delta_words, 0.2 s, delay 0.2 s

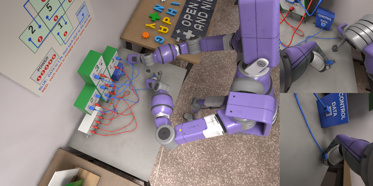R -63 1081 685, -5 78 62, -100 -2 -6, 13, tips 14 27 124, 15 66 125, 7 44 74, -10 40 66. L 89 1034 508, 36 65 67, 90 -43 -7, 3, tips 18 -33 124, 16 -58 125, 7 -45 63, -10 -43 56. Base. Camera 1094, -1 93 36, 100 1 0

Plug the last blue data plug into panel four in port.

R right 1 down 3 away 2 tipaway 0 close 13t502506500i501492500m500500500r500500500 L right 0 close 3t500491497i501509497r500500500 B500500500
